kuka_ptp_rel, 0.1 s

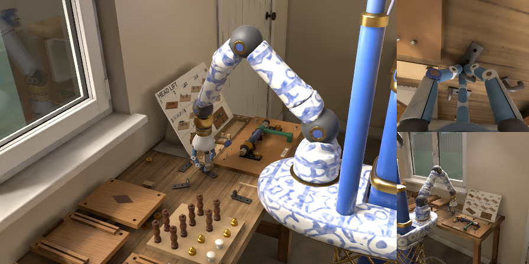R joints -6 38 -12 115 15 28 -88, 477 -29 23, 1 0 -100, 32 95 0, 4, tips 0 -10 146, 8 5 147, -10 5 146. Torso joints 518. Base. Camera -153 1141 893, 43 -77 -47, -88 -46 -5

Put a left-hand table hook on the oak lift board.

PTP_REL {A1 -0.21, A2 -0.75, A3 -0.24, A4 0.06, A5 -0.29, A6 0.68, A7 0.25}
GRIP(8.1)
